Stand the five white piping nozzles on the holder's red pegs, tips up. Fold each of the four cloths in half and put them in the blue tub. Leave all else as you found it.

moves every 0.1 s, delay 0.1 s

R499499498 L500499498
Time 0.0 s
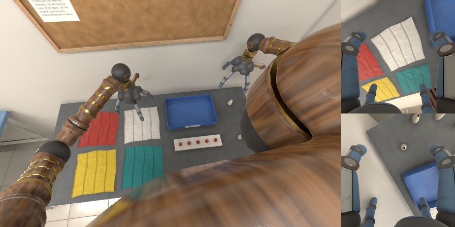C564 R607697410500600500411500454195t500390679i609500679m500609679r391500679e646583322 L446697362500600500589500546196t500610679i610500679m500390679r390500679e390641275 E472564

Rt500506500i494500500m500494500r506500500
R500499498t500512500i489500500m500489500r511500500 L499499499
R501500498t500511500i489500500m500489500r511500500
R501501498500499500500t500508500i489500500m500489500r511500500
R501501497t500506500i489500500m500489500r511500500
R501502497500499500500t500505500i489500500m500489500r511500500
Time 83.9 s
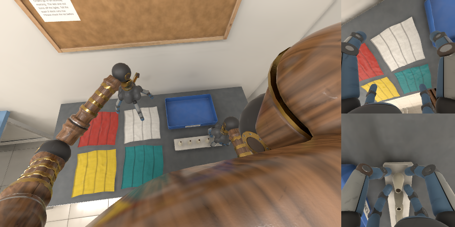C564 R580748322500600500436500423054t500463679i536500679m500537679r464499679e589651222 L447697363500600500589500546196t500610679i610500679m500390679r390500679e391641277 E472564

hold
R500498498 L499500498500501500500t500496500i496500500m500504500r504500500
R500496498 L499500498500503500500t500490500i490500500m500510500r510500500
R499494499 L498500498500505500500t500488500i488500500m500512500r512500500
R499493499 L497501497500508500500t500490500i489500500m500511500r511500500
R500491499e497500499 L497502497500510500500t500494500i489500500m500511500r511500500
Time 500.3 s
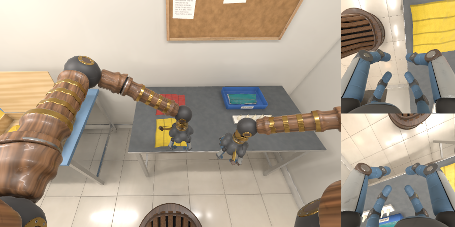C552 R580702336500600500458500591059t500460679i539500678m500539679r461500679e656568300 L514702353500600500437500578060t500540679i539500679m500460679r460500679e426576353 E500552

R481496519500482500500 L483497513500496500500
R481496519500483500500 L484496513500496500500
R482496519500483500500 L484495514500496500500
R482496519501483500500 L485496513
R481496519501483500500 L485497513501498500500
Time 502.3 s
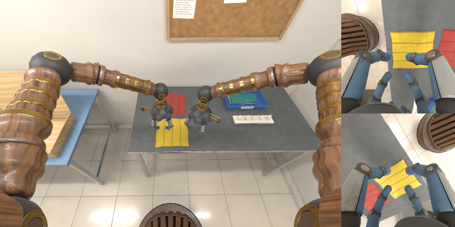C552 R542696379500600499402500480059t500460679i539500678m500539679r461500679e617563339 L487696384500600500430500571060t500540679i539500679m500460679r460500679e406570349 E500552

R482497516500483500500 L491497512e498503499
R482497516500484500500 L492498511e499503499
R484498514501485500500 L492498510e501503500
R486498513501486500500 L493498509
R487499511501487500500 L495499507
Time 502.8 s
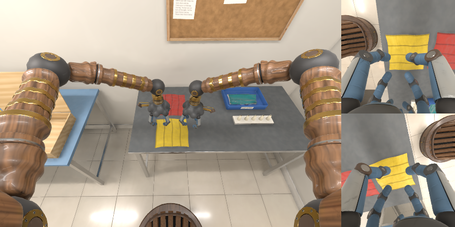C552 R533696388500600500413500451059t500460679i539500678m500539679r461500679e608566343 L483696391500600500430500571060t500540679i539500679m500460679r460500679e404571348 E500552

R488498510501489500500 L496498507
R489498509500491501500 L496498507
R491498508500492501500 L497499505
R493498506501493500500 L498499504
R495499503501496500500
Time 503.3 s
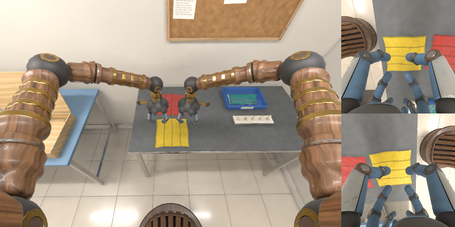C552 R527695394499600500424499435059t500460679i539500678m500539679r461500679e602568346 L481696395500600500430500571060t500540679i539500679m500460679r460500679e404571348 E500552

hold
R500499498500500500500 L500499498
hold
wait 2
R501499499 L501499499
hold
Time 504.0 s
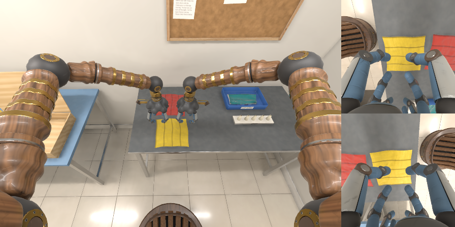C552 R526695395499600500425500434059t500460679i539500678m500539679r461500679e601569346 L481695395500600500430500571060t500540679i539500679m500460679r460500679e404571348 E500552

L501500498
hold
hold
hold
R498499501500498500500 L499498501
R496499503500496500500 L499498502
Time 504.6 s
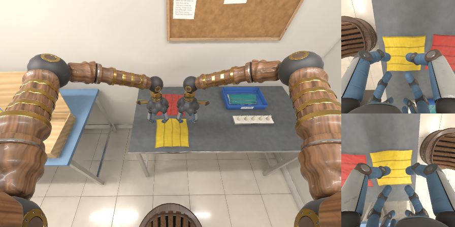C552 R526695395499600500425500434059t500460679i539500678m500539679r461500679e601569346 L481696395500600500430500571060t500540679i539500679m500460679r460500679e404572348 E500552

R496499502500496500500 L499499501
R497499501 L499500500
R499499500501499500500 L499499500
hold
hold
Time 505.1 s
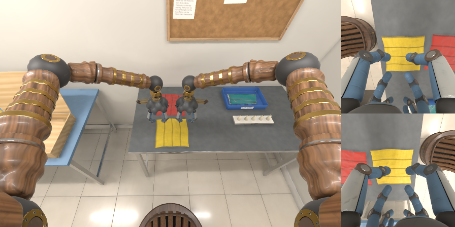C552 R525695396500600500429500430059t500460679i539500678m500539679r461500679e600569346 L481696396500600500430500571060t500540679i539500679m500460679r460500679e404572348 E500552

R500499499
hold
R500502499e495505502 L500502499e504504501
R500506499e495509502 L500506499e503509501
R500511498e496516501 L500511499e502516501
R500516498e497521501 L500516499e502520501
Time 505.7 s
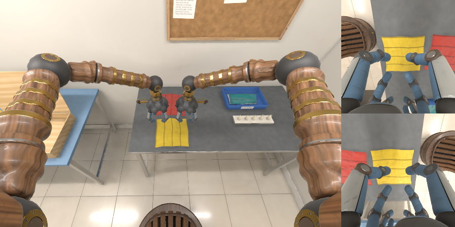C552 R525695397499600500429500430059t500460679i539500678m500539679r461500679e599568347 L481695396500600500430500571060t500540679i539500679m500460679r460500679e404571348 E500552

R500519499e497525501 L500519499e503523501
R500523499e497529501 L500523498e502528500
R500527499e496531501 L500527499e503530500
R500526499e496529501 L500526499e504529501
R500522498e497527501 L500522498e502526500
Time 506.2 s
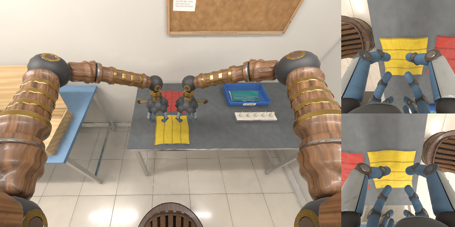C552 R525696396500600500429500430059t500460679i539500678m500539679r461500679e599569347 L481696397500600500430500571060t500540679i539500679m500460679r460500679e405572348 E500552

R500519498e497525501 L499520498e502524500
R500517498e497522501 L499517499e502521500
R500516499e497521501 L500516499e503520501
R500518499e497523501 L500518499e502523501
R500522498e497527501 L500522499e502527500
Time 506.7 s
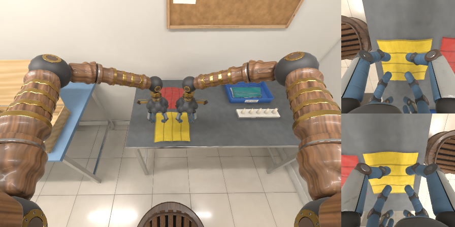C552 R525696396500600500429500430059t500460679i539500678m500539679r461500679e599569347 L481696397500600500430500571060t500540679i539500679m500460679r460500679e405572348 E500552

R500521499e497526501 L500521499e502526500
R500520499e497525501 L500520499e503524501
R500520499e497525501 L500520498e502524501
R500521498e497526501 L500521498e502525500
R500520498e497525501 L500520499e502524500
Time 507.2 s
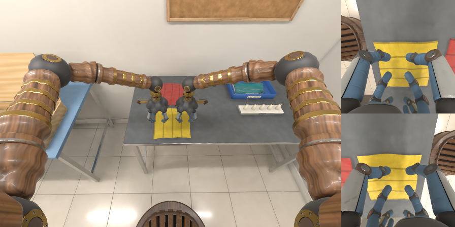C552 R525696396500600500429500430059t500460679i539500678m500539679r461500679e599569347 L481696396500600500430500571060t500540679i539500679m500460679r460500679e405572348 E500552

R500519499e497525501 L500519499e502524501
R500520499e497525501 L500520499e502524500
R500518499e497524501 L500518499e502523500
R500516499e497522501 L500516499e502521501
R500519499e497524501 L500519499e502523501
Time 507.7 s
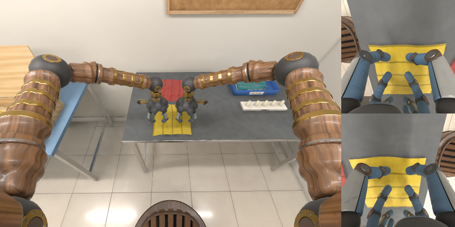C552 R525696396500600500429500430059t500460679i539500678m500539679r461500679e599570347 L481697397500600500430500571060t500540679i539500679m500460679r460500679e405572348 E500552

R500520498e497525501 L500521499e502525501
R500518499e498524501 L500518499e502523500
R500513499e498519501 L500513499e501518500
R500508499e498514501 L500508499e501513500
hold
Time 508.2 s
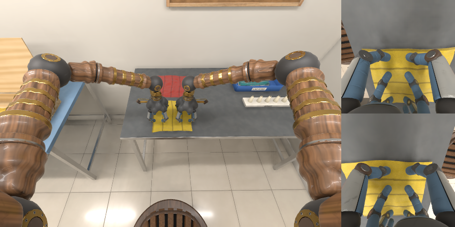C552 R525695396500600500429500430059t500460679i539500678m500539679r461500679e599569347 L481695397500600500430500571060t500540679i539500679m500460679r460500679e405571348 E500552

hold
hold
hold
hold
R500503499 L500503499
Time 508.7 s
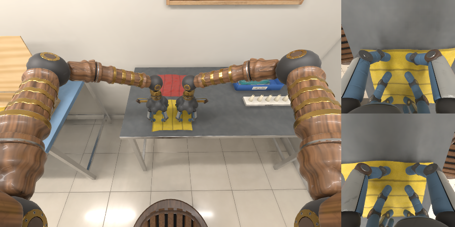C552 R525694397500600500429500430059t500460679i539500678m500539679r461500679e599568347 L481694397500600500430500571060t500540679i539500679m500460679r460500679e404571349 E500552

R500507498 L500506499
R500508498 L500507499
R500507499 L500507499
R500506499 L500506498
R500505499 L500504498
